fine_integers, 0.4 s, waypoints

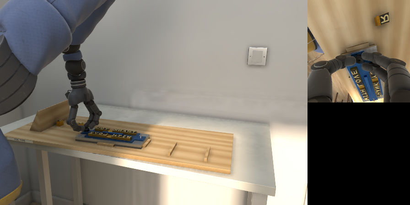R 598 -2 50, 3 -10 -99, 98 -18 5, 13, tips 0 -19 160, 15 16 162, -15 18 161. Base. Camera -232 -723 447, 87 42 -26, 44 -90 1
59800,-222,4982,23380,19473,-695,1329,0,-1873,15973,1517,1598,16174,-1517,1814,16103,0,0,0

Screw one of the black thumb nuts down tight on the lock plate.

59880,-119,4859,28607,9903,-183,1002,0,-1888,15804,1517,792,15977,-1517,1790,16011,0,2,0
